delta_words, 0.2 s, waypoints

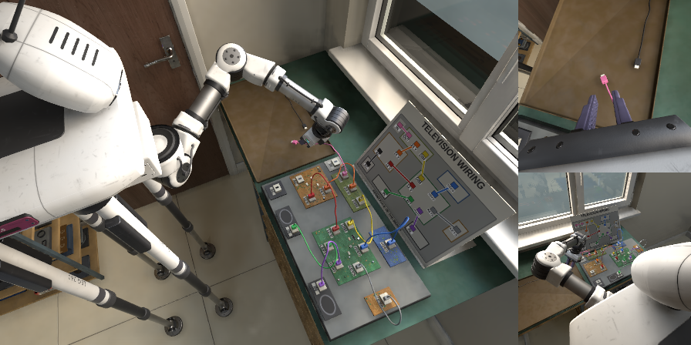R 71 927 742, -38 84 39, 70 -2 71, 27. Base. Camera 1006, -9 83 54, 99 11 0

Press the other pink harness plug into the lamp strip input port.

R right 2 down 2 away 7 tipnear 3 ccw 6 tipright 3 B500500500
